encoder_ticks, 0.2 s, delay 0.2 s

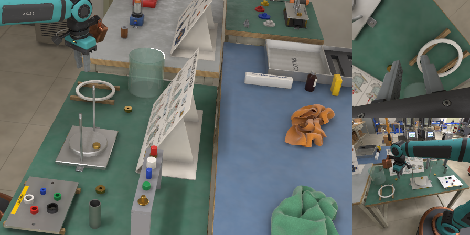R joints -31 -12 112 0 74 -6, 485 251 957, 9 5 -99, -59 80 -1, 29. Camera 334 -1427 1841, 24 80 -54, 97 -24 7
1699,1911,3323,2045,2888,1982,29

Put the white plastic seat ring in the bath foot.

1598,1999,3303,2052,2864,1950,29
